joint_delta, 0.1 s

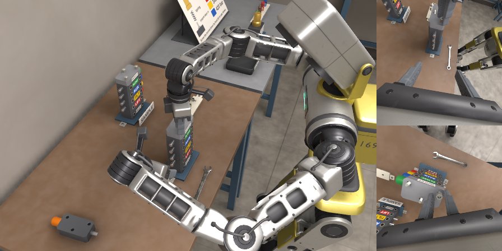R joints 100 -2 -85 65 -83 99 -134, 466 66 1069, 0 0 -100, -37 93 0, 24. L joints 72 47 -46 72 -69 106 -72, 489 244 1081, -14 -65 -75, -98 22 0, 79. Torso joints 424. Base. Camera 289 853 1856, 14 -71 -69, -98 -19 0

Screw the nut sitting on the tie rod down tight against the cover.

R499500501500499501465476 B500500500
